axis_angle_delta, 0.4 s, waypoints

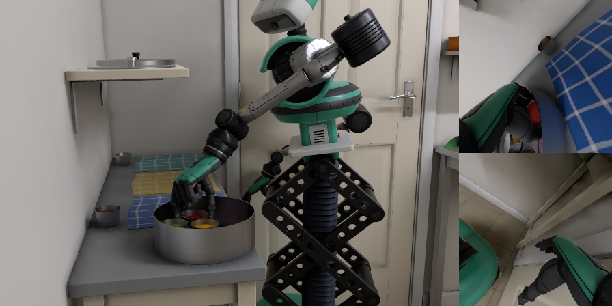R 193 -256 604, -16 -4 -99, 97 17 -17, 96, tips 15 -12 123, 21 106 124, 4 106 125, -13 107 122, -28 104 102. L 263 551 857, -11 19 -98, -88 -48 1, 34, tips 15 -12 124, 15 -78 126, 6 -45 63, -10 -43 56, -22 -42 51. Base. Camera 28 1522 1211, 15 -97 -21, -99 -15 -2

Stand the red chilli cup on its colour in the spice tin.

right position: 0.0 0.0 0.0; thumb: 0.0 0.0 0.0
left position: -0.1 0.1 0.1; rotation: -0.88 -0.47 0.04 4.8; gripper: 4.0; thumb: 0.0 0.3 0.0; index: 0.0 -0.4 0.0; middle: 0.0 0.0 0.1; ring: 0.0 0.1 0.0; little: 0.1 0.0 0.0
base: 0.0 0.0 0.0
